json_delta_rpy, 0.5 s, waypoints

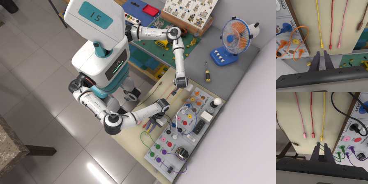R 484 -182 68, -5 -49 -87, 98 -18 4, 18. L 541 246 76, 7 48 -87, -100 8 -3, 18. Base. Camera 564 -332 1096, -26 31 -91, 84 54 -6

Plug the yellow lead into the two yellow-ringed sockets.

{"right": {"position": {"x": -3.3, "y": -5.2, "z": -50.9}, "rotation": {"roll": -5.4, "pitch": 3.5, "yaw": 2.5}}, "left": {"position": {"x": 0.4, "y": 4.7, "z": -58.1}, "rotation": {"roll": 6.2, "pitch": 1.4, "yaw": -2.2}}, "base": {"forward": 0.0, "left": -0.1, "turn_left": 0.0}}
